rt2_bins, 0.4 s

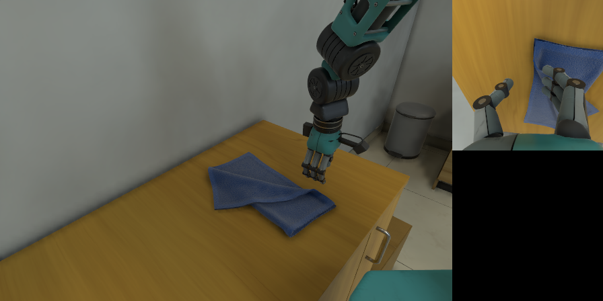R 454 135 87, 7 -7 -100, -74 66 -10, 45, tips 0 -30 122, 19 29 123, 0 29 123, -19 29 123. Camera -92 342 509, 83 4 -55, 2 -100 -4

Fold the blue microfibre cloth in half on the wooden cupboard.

0 120 181 144 130 130 173 147 128 128 128 128 128 128 128 128 128 128 128 128
